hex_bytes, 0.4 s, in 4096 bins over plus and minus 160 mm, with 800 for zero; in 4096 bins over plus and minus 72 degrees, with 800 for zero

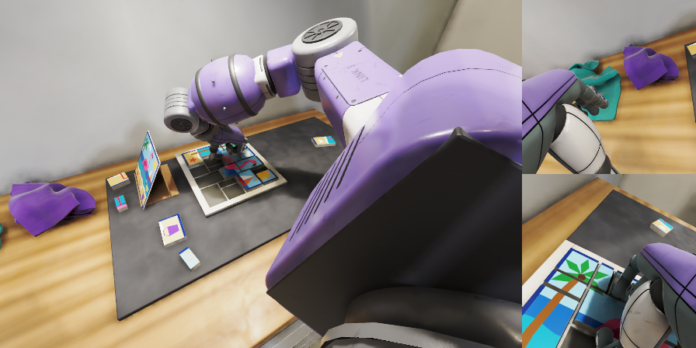R -94 379 531, -8 98 18, 86 -2 51, 24, tips 16 20 107, 16 74 107, 6 44 64, -10 42 57. L -305 198 122, 0 100 0, 87 0 -49, 96, tips 15 12 123, 21 -106 124, 4 -106 125, -13 -107 122. Base. Head -61 40. Camera 404, 0 64 77, 100 0 0

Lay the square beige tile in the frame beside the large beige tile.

800800800800800800AF37FE7DA8067F38208008007FD8608007F2844800800800800800800000800800800800800800800800800800800800800800800800800
